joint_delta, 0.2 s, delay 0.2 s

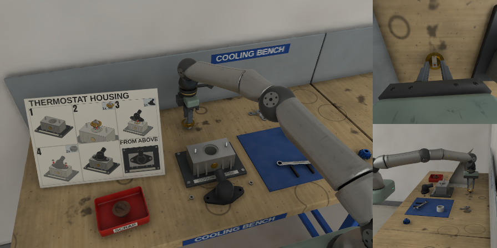R joints -8 75 43 35 -42 78 -64, 728 241 904, 0 1 -100, -100 -9 0, 28. Torso joints 551. Camera -142 477 1657, 73 -19 -66, -26 -96 -1

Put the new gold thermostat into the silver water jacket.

R501505497506499489502500
